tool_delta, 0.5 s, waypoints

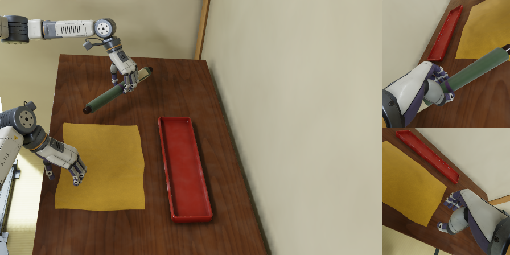R -226 950 944, 0 100 0, 99 0 14, 48, tips 15 15 125, 21 79 125, 4 79 125, -12 79 122, -27 81 109. L -129 1003 1478, 0 100 1, -79 -1 61, 34, tips 16 -21 124, 21 -70 126, 4 -70 125, -13 -70 121, -27 -67 109. Base. Camera 1080, 8 61 78, 99 -13 0

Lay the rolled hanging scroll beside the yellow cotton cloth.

R501500501500500500501t500500500i500500500m500500500r500500500l500500500 L666382513501501444485t501484496i500509498m500504499r500502500l500500500 B500500500
